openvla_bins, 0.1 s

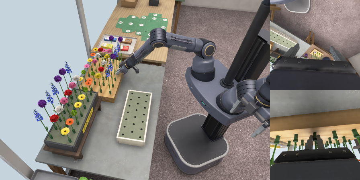R -137 -138 1573, -66 39 64, -20 73 -65, 14. L 431 126 797, -18 70 69, 37 70 -61, 110. Base. Camera 1914, 1 -66 -75

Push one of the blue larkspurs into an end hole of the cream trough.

128 121 121 128 128 128 31 128 128 128 128 128 128 255 128 128 128
